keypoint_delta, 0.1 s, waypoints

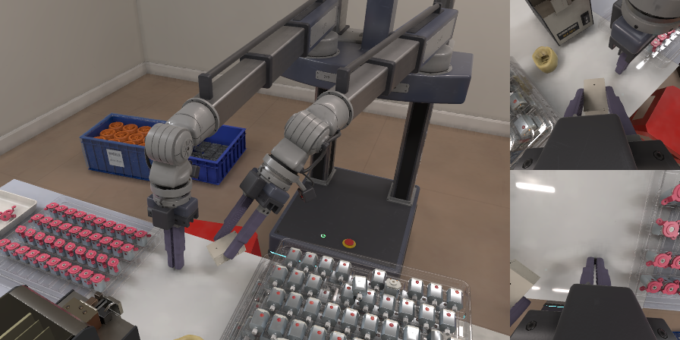R -152 592 587, -4 99 -11, -92 0 39, 4. L -54 530 567, -58 73 -35, -45 6 89, 35. Camera 1359, 0 55 83, 100 1 0

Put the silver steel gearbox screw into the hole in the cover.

R500498500495500502504500499 L500497499517498469485501532
